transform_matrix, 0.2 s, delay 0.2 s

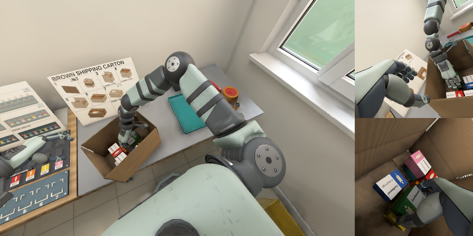R 433 41 61, 7 -20 -98, -32 92 -21, 60, tips 13 3 104, 18 75 105, 4 75 105, -11 74 102. L 415 216 270, 6 -41 -91, -70 63 -34, 48, tips 12 -9 105, 17 -69 105, 4 -69 105, -10 -71 102. Base. Head -32 58. Camera 112 -34 663, 44 -28 -85, -54 -84 0
right matrix: -0.945 -0.321 0.065 0.433 -0.327 0.923 -0.201 0.041 0.004 -0.211 -0.977 0.061; gripper: 0.060; thumb: 0.013 0.003 0.104; index: 0.018 0.075 0.105; middle: 0.004 0.075 0.105; ring: -0.011 0.074 0.102
left matrix: -0.714 -0.697 0.064 0.415 -0.655 0.634 -0.412 0.216 0.246 -0.336 -0.909 0.270; gripper: 0.048; thumb: 0.012 -0.009 0.105; index: 0.017 -0.069 0.105; middle: 0.004 -0.069 0.105; ring: -0.010 -0.071 0.102
base: 0.000 0.000 0.000
head: -0.566 1.020

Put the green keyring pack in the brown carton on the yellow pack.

right matrix: -0.945 -0.320 0.065 0.433 -0.327 0.923 -0.201 0.041 0.004 -0.211 -0.977 0.061; gripper: 0.063; thumb: 0.013 0.001 0.104; index: 0.018 0.077 0.106; middle: 0.004 0.078 0.105; ring: -0.011 0.077 0.102
left gripper: 0.049; thumb: 0.012 -0.008 0.105; index: 0.018 -0.070 0.105
